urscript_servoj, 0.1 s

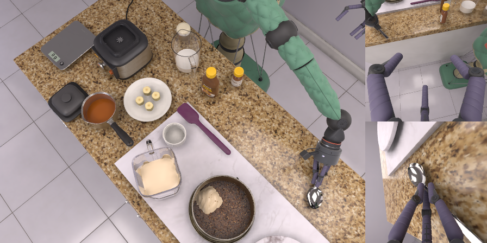R joints 12 75 22 19 97 -46 123, 813 -426 24, 43 -64 -64, -90 -22 -38, 11. L joints 3 32 15 95 38 55 76, 507 20 198, -13 -77 -62, -94 -10 32, 102. Torso joints 364. Camera 685 -893 1223, -30 21 -93, 67 74 -5
servoj([0.2081, 1.3026, 0.3884, 0.3344, 1.6930, -0.7985, 2.1486]) # right
rq_move(228) # right
servoj([0.0523, 0.5587, 0.2639, 1.6619, 0.6705, 0.9533, 1.3238]) # left
rq_move(0) # left
set_torso([0.364])

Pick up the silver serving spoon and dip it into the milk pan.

servoj([0.2035, 1.2689, 0.4051, 0.3504, 1.6967, -0.8031, 2.1466]) # right
rq_move(238) # right
